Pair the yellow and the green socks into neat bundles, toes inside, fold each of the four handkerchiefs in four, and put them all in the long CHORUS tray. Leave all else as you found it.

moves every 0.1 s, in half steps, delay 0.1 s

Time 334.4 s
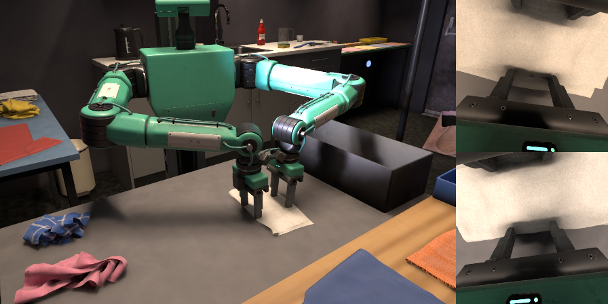C523 R513627450505600503548500412060e418563452 L536629464494600497452500588060e600564535

R498512502 L498512500
R498510502 L498510502
R498508502 L498508502
hold
R498506502
L498506502
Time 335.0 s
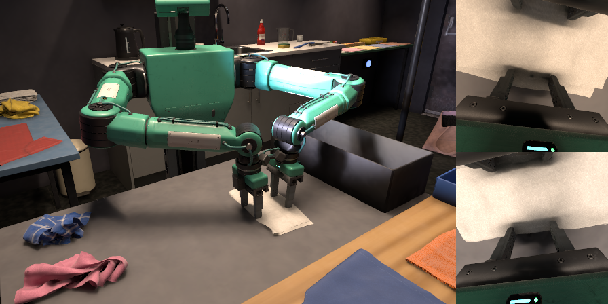C523 R513627450505600502548499412060e418563452 L536629464494600497452500588060e600564535

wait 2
R498506502502498500490 L498506502498500500490
R498506502502498500490 L498506502500500500490
R496506503502500502490 L498506502500500500490
R496506503502500502490 L500506500500500500490
R497506505502500502490 L500508500498500500490
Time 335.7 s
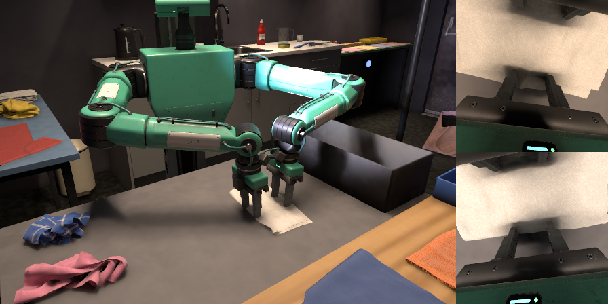C523 R513627450505600502548499412040e418563452 L536629464494600497452500588041e600564535

R499506504502500502490 L500506502500500500490
R498508502502500502490 L500506502500500498490
R498508502502500500490 L500506502500500498490
R498506502502500500490 L500508502500500500490
R496506503502500502490 L500508502500500500490
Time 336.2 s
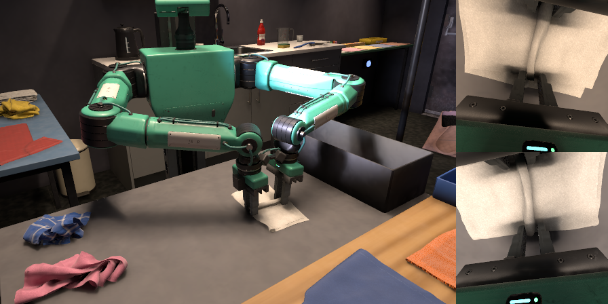C523 R513627450505600502548499412021e418563452 L536629464494600497452500588019e600564535

R496506503502500502491 L500506502500500500490
R498508502502500500494 L500506502500500500494
R498508502502500500495 L500506502500500500495
hold
R498506502 L500508502
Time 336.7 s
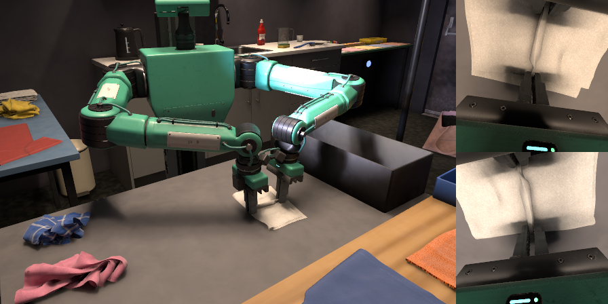C523 R513627450505600503548500412009e418563452 L536629464494600496452500588003e600564535

hold
hold
R498508502 L500506502
hold
hold
R496506503 L500508502
hold
hold
R498508502 L500506502
hold
hold
R498506502
L500508502
hold
R498508502 L500506502
hold
hold
R498506502 L500508502
hold
hold
R498508502 L500506502
hold
hold
R498506502
L500508502
hold
R498508502
L500506502
hold
R498506502
hold
L500508502
hold
R498508502 L500506502
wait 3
R498506502 L500508502
hold
hold
R498508502 L500506502
hold
hold
R498496502 L500494502
R498484502 L500482502
R498468500 L498464502
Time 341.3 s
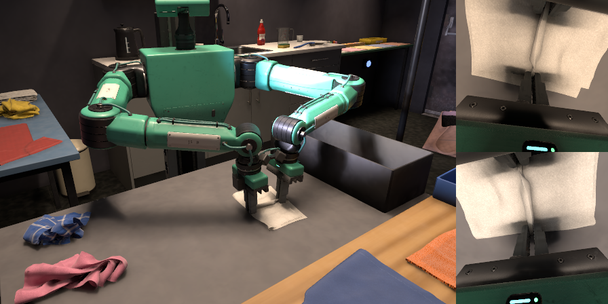C523 R513627450505600503548501413008e418563452 L536629464494600497452500588003e600564535

R496454501 L496450503500498498500
R496448503 L498444502
R498448500 L498446502
R500448500e504472499 L498448502
R500448500 L498448502
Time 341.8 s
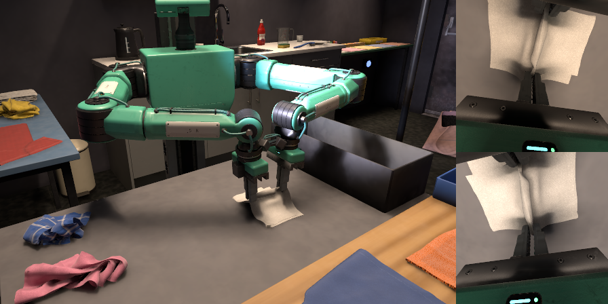C523 R513617450505600503548500413008e417559452 L536618464495600497451500587003e600559536

R498446502 L498448502502500498500
R496450503 L496448503e497472496
R496454503498500502500 L496452503e495470495
R496460503 L497460505e498478498
R498468502 L499470504
